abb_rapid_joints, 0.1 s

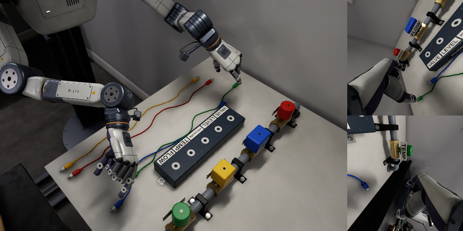R joints 63 4 -55 56 -9 -78 8, 769 -155 160, 21 -77 -60, 97 26 0, 54, tips 15 -1 125, 15 94 125, 6 44 75, -10 40 66, -22 39 60. L joints 43 34 -26 94 10 -95 17, 633 379 161, -7 40 -91, -98 -18 0, 55, tips 15 1 125, 16 -94 125, 6 -44 75, -10 -40 66, -22 -39 60. Torso joints 723. Base. Camera 1127 -201 807, -53 37 -76, 57 82 0
T_ROB_R: MoveAbsJ [62.7,4.2,-55.4,55.9,-9.2,-78.3,8.5], vmax, fine, tool0;
T_ROB_R: g_MoveTo 54.5;
T_ROB_R: Set_thumb [15.3,-0.8,124.6];
T_ROB_R: Set_index [15.5,93.6,125.3];
T_ROB_R: Set_middle [5.9,43.8,74.7];
T_ROB_R: Set_ring [-10.2,40.2,66.4];
T_ROB_R: Set_little [-21.6,39.0,60.1];
T_ROB_L: MoveAbsJ [42.7,34.3,-25.6,93.6,10.3,-95.1,17.2], vmax, fine, tool0;
T_ROB_L: g_MoveTo 54.5;
T_ROB_L: Set_thumb [15.3,0.8,124.6];
T_ROB_L: Set_index [15.5,-93.6,125.3];
T_ROB_L: Set_middle [6.2,-43.9,74.8];
T_ROB_L: Set_ring [-10.2,-40.3,66.3];
T_ROB_L: Set_little [-21.7,-39.0,60.1];
Set_torso [722.8];
Set_base [0.0,0.0,0.0];

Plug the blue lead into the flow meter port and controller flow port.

T_ROB_R: MoveAbsJ [60.0,3.3,-56.4,52.1,-11.5,-74.3,12.0], vmax, fine, tool0;
T_ROB_R: g_MoveTo 39.8;
T_ROB_R: Set_thumb [15.3,10.2,124.6];
T_ROB_R: Set_index [15.5,81.6,125.3];
T_ROB_R: Set_middle [5.8,43.1,75.2];
T_ROB_R: Set_ring [-10.2,40.3,66.7];
T_ROB_R: Set_little [-21.4,39.0,60.1];
T_ROB_L: MoveAbsJ [38.5,34.0,-26.0,91.8,8.6,-89.9,19.1], vmax, fine, tool0;
T_ROB_L: g_MoveTo 39.9;
T_ROB_L: Set_thumb [15.3,-10.2,124.6];
T_ROB_L: Set_index [15.5,-81.6,125.3];
T_ROB_L: Set_middle [5.7,-43.0,75.2];
T_ROB_L: Set_ring [-10.2,-40.4,66.6];
T_ROB_L: Set_little [-21.4,-39.0,60.1];
Set_base [0.0,-0.1,0.0];
